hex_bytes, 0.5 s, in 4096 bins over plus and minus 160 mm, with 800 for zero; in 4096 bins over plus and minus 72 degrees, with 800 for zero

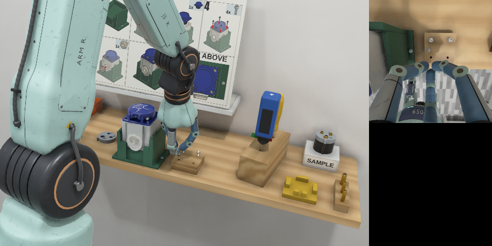R 15 520 883, 6 98 20, 67 11 -73, 7, tips 0 -12 146, 10 6 146, -9 6 146. Base. Camera 591, 3 46 89, 100 -6 0

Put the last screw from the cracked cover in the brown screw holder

7A35F038A8897C557EE5F8007C880D83981E80F7C681B80E800800800
